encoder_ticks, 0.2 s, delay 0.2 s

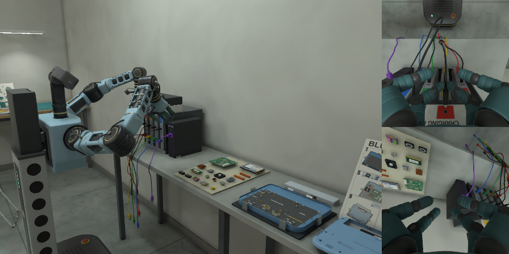R joints 140 80 -96 110 107 -96 -75, 434 -336 1015, 49 18 -85, -34 94 0, 36, tips 19 -26 111, 19 26 111, -19 18 131, -19 -18 131. L joints 123 4 -94 50 120 -112 -40, 495 31 1003, -6 0 -100, 0 100 0, 37, tips 19 27 111, 19 -26 111, -19 -7 128, -19 9 128. Torso joints 473. Base. Camera -317 -1495 1324, 60 77 -24, 79 -62 -1
3637,2962,953,3303,3261,960,1191,36,19,-26,111,19,26,111,-19,18,131,-19,-18,131,3449,2096,978,2613,3410,774,1590,37,19,27,111,19,-26,111,-19,-7,128,-19,9,128,473,0,0,2048

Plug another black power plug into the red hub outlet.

3637,2963,953,3304,3261,960,1191,36,19,-26,111,19,27,111,-19,19,131,-19,-19,130,3443,2059,973,2532,3390,765,1544,37,19,27,111,19,-27,111,-19,10,118,-19,-10,117,473,0,0,2048
